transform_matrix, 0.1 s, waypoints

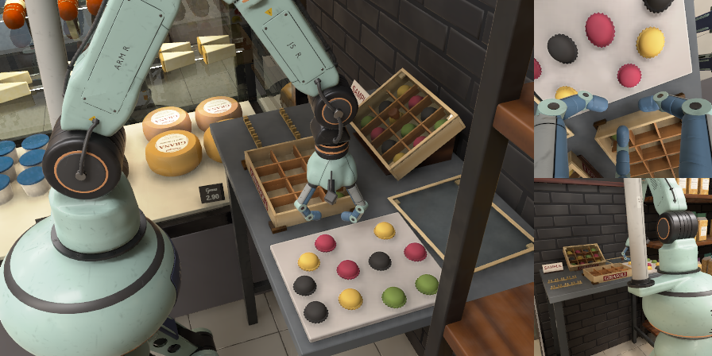R 384 -51 50, 1 0 -100, -62 79 0, 45, tips 0 -31 133, 27 15 132, -27 15 133. Base. Camera 106 -757 732, 17 77 -61, 96 -27 -7
matrix: -0.787 -0.617 0.005 0.384 -0.617 0.787 0.000 -0.051 -0.004 -0.003 -1.000 0.050; gripper: 0.045; thumb: 0.000 -0.031 0.133; index: 0.027 0.015 0.132; middle: -0.027 0.015 0.133
base: 0.000 0.000 0.000

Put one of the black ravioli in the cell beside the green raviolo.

matrix: -0.833 -0.553 0.000 0.361 -0.553 0.833 -0.007 -0.100 0.004 -0.006 -1.000 0.051
base: 0.000 0.000 -0.001
